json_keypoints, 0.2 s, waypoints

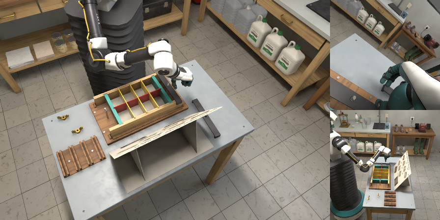R 488 -342 117, 0 0 -100, 70 72 0, 35, tips 15 21 125, 24 71 126, 6 71 125, -10 41 61, -21 40 55. Base. Camera 595 -1061 970, -13 55 -83, 96 29 4
{"arm": {"points": [488.1, -342.4, 237.1, 469.0, -361.5, 117.0, 507.0, -322.4, 117.1], "thumb": [14.8, 21.4, 124.6], "index": [24.3, 70.8, 125.6], "middle": [6.1, 71.0, 125.1], "ring": [-9.9, 40.8, 61.4], "little": [-21.4, 39.8, 55.4]}, "base": [0.0, 0.0, 0.000]}

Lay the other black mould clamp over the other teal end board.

{"arm": {"points": [573.2, -354.3, 195.8, 552.5, -374.6, 76.3, 590.4, -336.6, 75.4], "thumb": [14.7, 22.1, 124.6], "index": [24.2, 70.9, 125.6], "middle": [6.0, 71.2, 125.0], "ring": [-9.9, 40.7, 64.8], "little": [-21.3, 39.5, 58.7]}, "base": [0.7, 0.5, 0.000]}
